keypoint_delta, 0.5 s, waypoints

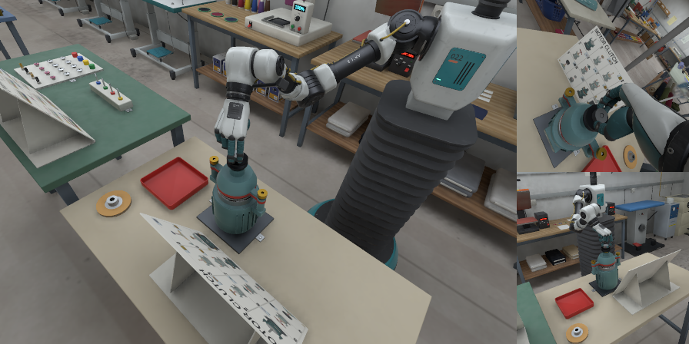R -17 467 520, -1 100 0, -14 0 -99, 22, tips 15 28 124, 23 65 125, 6 65 125, -10 43 56, -22 42 51. Base. Camera 770, 6 71 70, 100 -8 0

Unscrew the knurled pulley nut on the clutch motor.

R501500499501500506499499492t500496500i500504500m500504500r500500500l500500500 B500500500
